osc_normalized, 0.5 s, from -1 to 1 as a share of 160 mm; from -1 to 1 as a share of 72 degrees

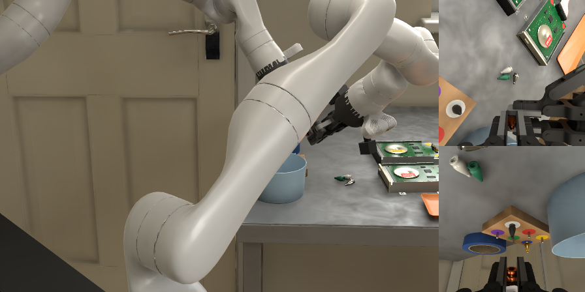R 700 -4 107, -1 73 -68, -100 -1 0, 10. L 700 35 123, 17 -59 -79, 1 -80 60, 9. Camera -395 -948 633, 61 71 -36, 75 -66 -1

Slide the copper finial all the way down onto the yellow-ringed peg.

[0.004, -0.062, 0.026, 0.000, 0.000, 0.000, 0.41, -0.001, 0.022, 0.024, 0.000, 0.000, 0.000, 0.86]
